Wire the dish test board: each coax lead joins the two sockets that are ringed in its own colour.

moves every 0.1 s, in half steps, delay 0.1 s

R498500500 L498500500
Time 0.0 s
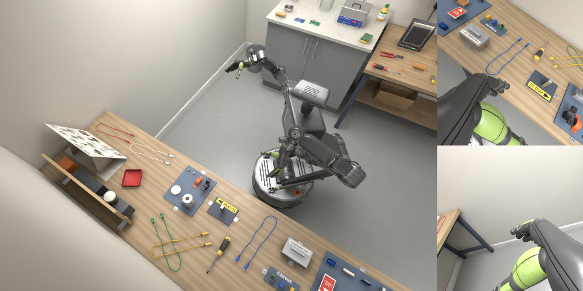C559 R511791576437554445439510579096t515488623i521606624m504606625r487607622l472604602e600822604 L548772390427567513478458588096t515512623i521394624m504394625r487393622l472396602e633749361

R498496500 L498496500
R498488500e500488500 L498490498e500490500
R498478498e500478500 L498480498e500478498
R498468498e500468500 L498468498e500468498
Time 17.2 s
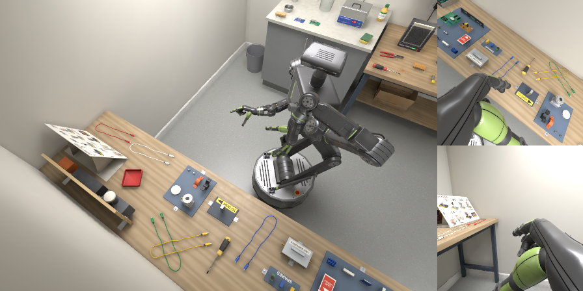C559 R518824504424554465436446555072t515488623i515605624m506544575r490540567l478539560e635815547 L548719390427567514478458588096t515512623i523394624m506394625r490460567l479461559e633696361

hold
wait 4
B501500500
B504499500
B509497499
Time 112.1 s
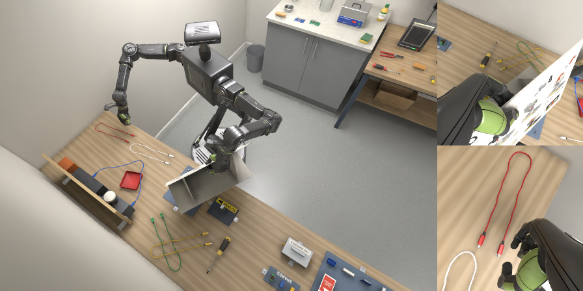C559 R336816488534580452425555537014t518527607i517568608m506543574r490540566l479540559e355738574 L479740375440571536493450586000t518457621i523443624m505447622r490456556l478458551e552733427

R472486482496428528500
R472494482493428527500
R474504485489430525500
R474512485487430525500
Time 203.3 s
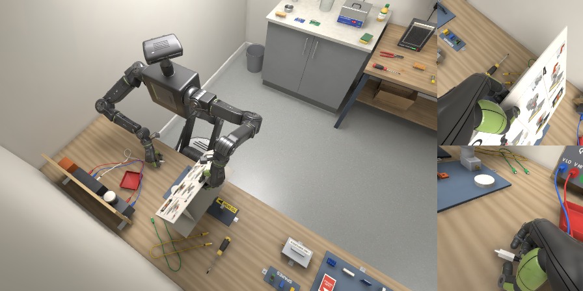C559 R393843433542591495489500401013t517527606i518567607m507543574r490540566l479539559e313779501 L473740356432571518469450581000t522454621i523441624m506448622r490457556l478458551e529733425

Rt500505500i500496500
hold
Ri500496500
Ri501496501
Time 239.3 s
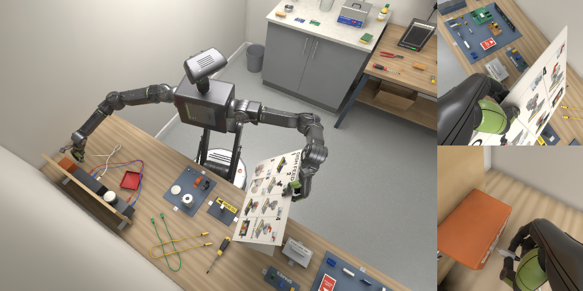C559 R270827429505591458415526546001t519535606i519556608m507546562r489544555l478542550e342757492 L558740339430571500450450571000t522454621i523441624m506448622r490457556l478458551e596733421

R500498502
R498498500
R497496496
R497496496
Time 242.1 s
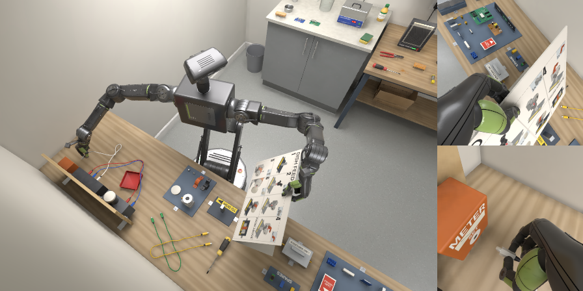C559 R274827437505591459416526547001t520535606i519556608m507546562r490544555l478542550e342753500 L558740339430571500450450571000t522454621i523441624m506448622r490457556l478458551e596733421

R474498463506506497500t501516491i504484489m500499501r500499500l500500501
R483500476t501514492i503485490
R493500489500502500500
hold
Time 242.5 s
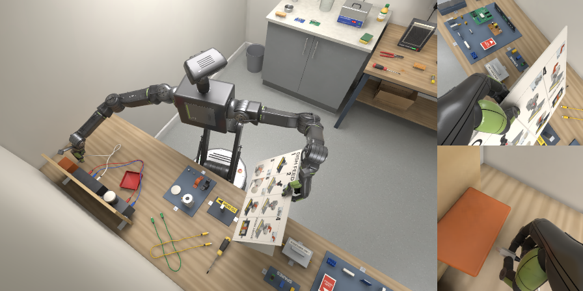C559 R270828430507593463419526552000t519535605i519556607m507545562r490543556l478542551e342758487 L558740339430572500450450571000t522454621i523441624m506448622r490457556l478458551e596733421

hold
hold
hold
R498498498
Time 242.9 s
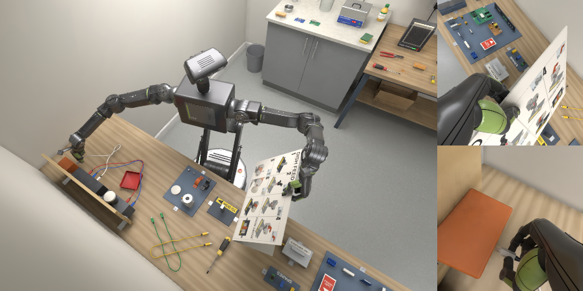C559 R269828430506593463419526553000t520535605i519556608m507545562r490543556l478542551e342758486 L558740339430571500450450571000t522454621i523441624m506448622r490457556l478458551e596733421

R497496496
R497496494
R497498496
R497498496t501516492i503483489
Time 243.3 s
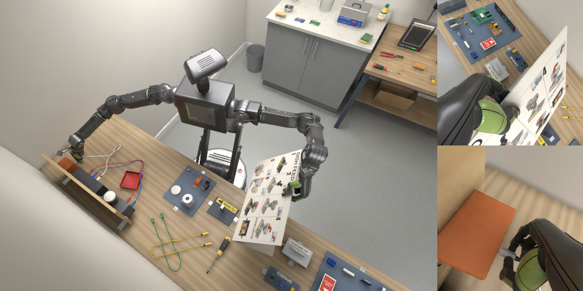C559 R269828429506593463419526553000t519535605i519556608m507545562r490543556l478542551e342759485 L558740339430571500450450571000t522454621i523441624m506448622r490457556l478458551e596733421

R497498494t502519489i504481486
R495498491t503522486i505478483
Rt504525483i506476480
R497498494t505528480i507474478
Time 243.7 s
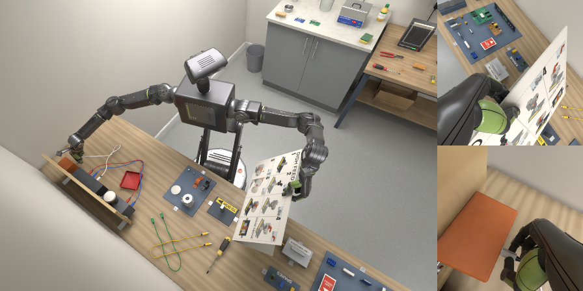C559 R268828428506593463419526553000t518535605i519555607m507545562r490543556l478542551e342759483 L559740340430571500450450571000t522454621i523441624m506448622r490457556l478458551e596733421

Rt505530477i507473475
hold
hold
R509500511
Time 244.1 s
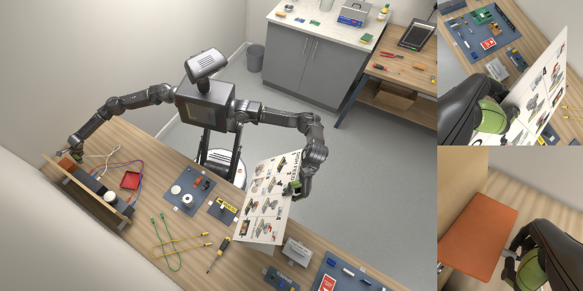C559 R268827428506593463419526553000t517536605i519556607m507545562r490543556l478542551e342759483 L559740340430571500450450571000t522454621i523441624m506448622r490457556l478458551e596733421

R521500529
R530500550
R535496557t504525482i507473479l501500499
R525496539t503522485i505476482m500501499r500501499l500500499
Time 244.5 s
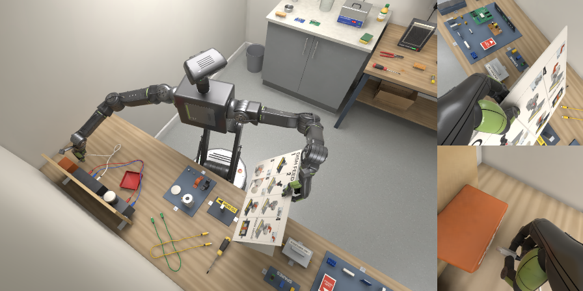C559 R272828433506593463419526553000t519537605i519556607m507545562r490543556l478542551e341757492 L558740339430572500449450571000t522454621i523441624m506448622r490457556l478458551e596733421

Rt503518488i505479486
Rt502514492i504483490
Rt502513493i503485491l501500500
hold
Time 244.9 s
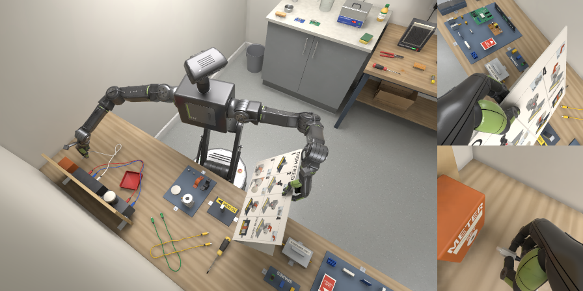C559 R275827438506593463419526553000t519536606i519556607m507546562r490544555l477542550e342754498 L559740340430571500450450571000t522454621i523441624m506448622r490457556l478458551e596733421

Rm500499501r500500501l501500501
R495498493
R485498478498498502500
R478496465496498503500
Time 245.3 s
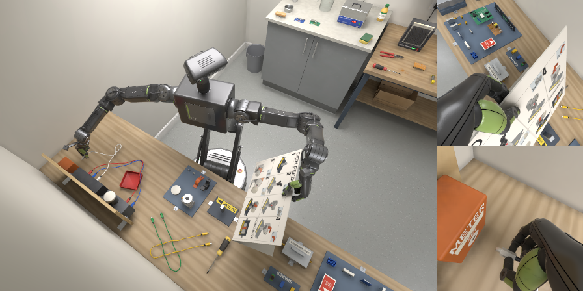C559 R274828436506592462419526552000t519535606i519556607m507545562r490544556l478542551e341755495 L559740340430571500450450571000t522454621i523441624m506448622r490457556l478458551e596733421

R478496465
R483498474500498502500
R493498489
hold
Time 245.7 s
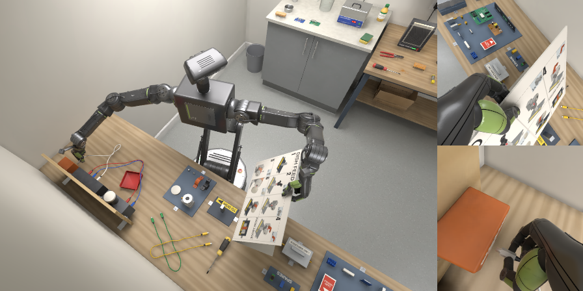C559 R270828430505592461418526551000t519535606i519556607m507545562r490544556l478542551e342758489 L558740339430571500450450571000t522454621i523441624m506448622r490457556l478458551e596733421

hold
hold
hold
R496498498
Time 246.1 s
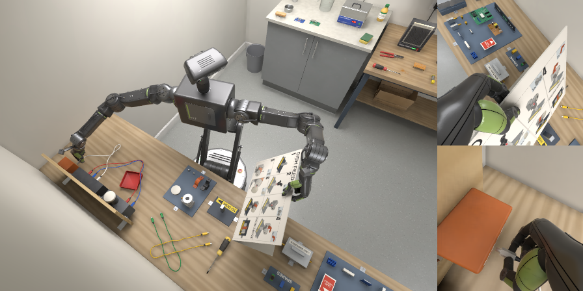C559 R270827430505592461418526551000t519535606i519556607m507545562r490544556l478542551e342758489 L558740340430571500450450571000t522454621i523441624m506448622r490457556l478458551e596733421

R495498493
R497498494
R497498496
R497498494t502518490i504482488
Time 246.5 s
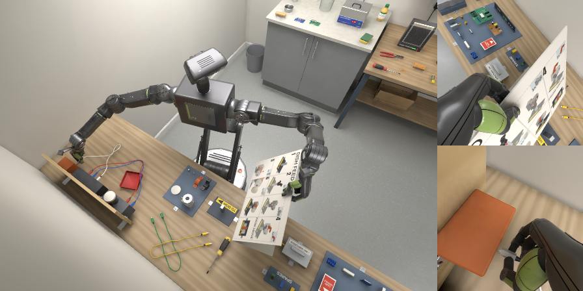C559 R269828429505592462418526551000t518535606i519556607m507545562r490544556l478542551e342759487 L558740339430571500450450571000t522454621i523441624m506448622r490457556l478458551e596733421

R497498492498500500500t503521487i505480485
R495498491t504524484i505477482
R495496489t505526481i506475479
Rt506529478i507473477
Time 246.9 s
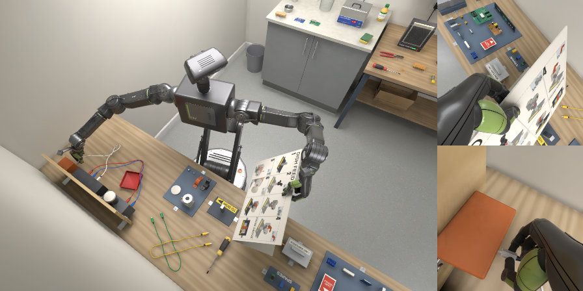C559 R268828429505592461418526551000t517535606i519555607m507545562r490544556l478542551e342759485 L559740340430571500450450571000t522454621i523441624m506448622r490457556l478458551e596733421

Rt507530476i507472475
hold
R499498490
R501498492
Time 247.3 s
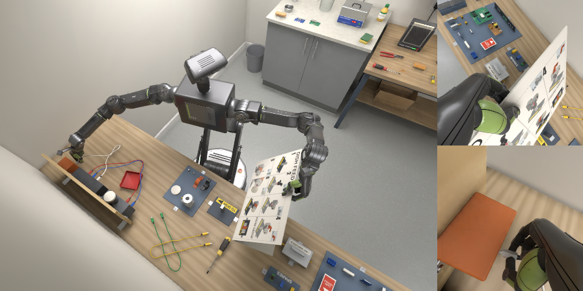C559 R268827428505592461418526551000t516536606i519556607m507545562r490544556l478542551e342759485 L559740340430571500450450571000t522454621i523441624m506448622r490457556l478458551e596733421

R509498507
R519500525
R531500544
R535498555t504525481i507473479r500500499
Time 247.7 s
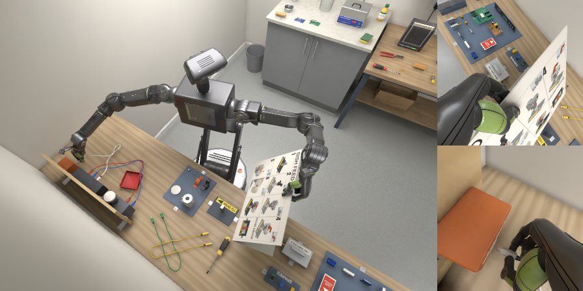C559 R271828431505592461418526551000t519537605i519557607m507545562r490544556l478542551e342758490 L558740339430571500449450571000t522454621i523441624m506448622r490457556l478458551e596733421

R525496539t503522485i506476483m500501498r500500498l500500499
R510498515t502520486i505478484m500501499r500500499
hold
Rt502517490i504481488
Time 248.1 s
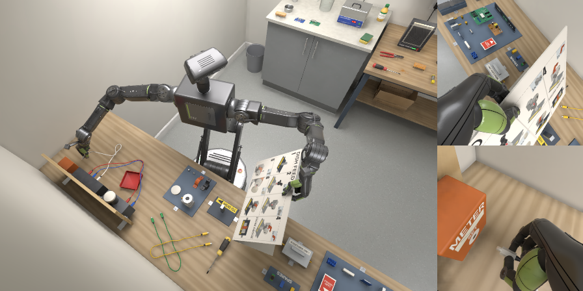C559 R275827437505592461418526551000t519536605i519556607m507546561r490544555l478542550e342754499 L559740340430571500450450571000t522454621i523441624m506448622r490457556l478458551e596733421

R496498498t501513493i503485491
R485496488500498500500
R475496475500496500500
R474498466500496500500
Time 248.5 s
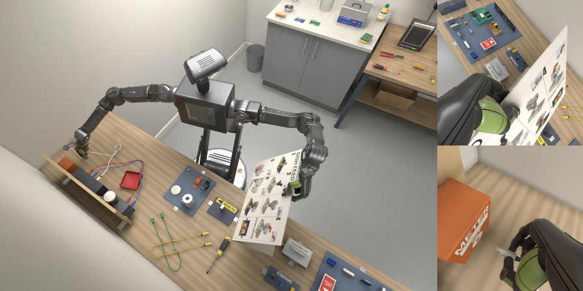C559 R273827435505592461417526550001t519535606i519556608m507546561r490544555l478542550e342755497 L558740339430571500450450571000t522454621i523441624m506448622r490457556l478458551e596733421

R478498469
R488498482
R497498496
Rm500499501r500500501l501500501
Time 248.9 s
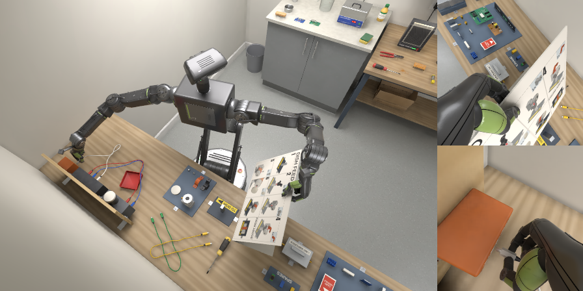C559 R269828430506592461417526549001t519535606i519556607m507546561r490544555l478542550e342759489 L558740339430571500450450571000t522454621i523441624m506448622r490457556l478458551e596733421

hold
hold
R498496498
R497496494
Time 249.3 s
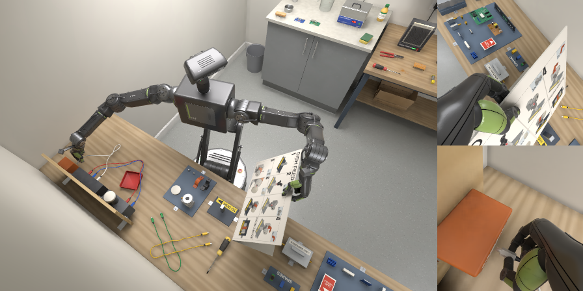C559 R269827430506592461417526549000t519535606i519556607m507545562r490544556l478542551e342759489 L558740339430571500450450571000t522454621i523441624m506448622r490457556l478458551e596733421

R497496494
R497498496
R497496494
R497496494e500494488
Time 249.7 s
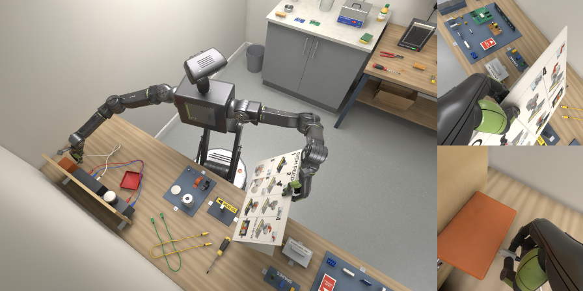C559 R268827429506592461417526549000t519535606i519556607m507545562r490544556l478542551e342760486 L558740339430571500450450571000t522454621i523441624m506448622r490457556l478458551e596733421

R497496494t503518490i504482488
R497496494t503521487i504480485
Rt504524484i506477482
Rt505526481i507475479
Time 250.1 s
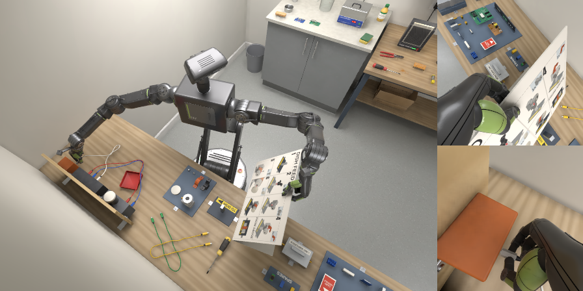C559 R268827428506592461417526549000t518535606i519556607m507545562r490544556l478542551e342759485 L559740340430571500450450571000t522454621i523441624m506448622r490457556l478458551e596733421

Rt505529478i507473476
Rt506530477i508472475
R497496494
R495496491
R493496489
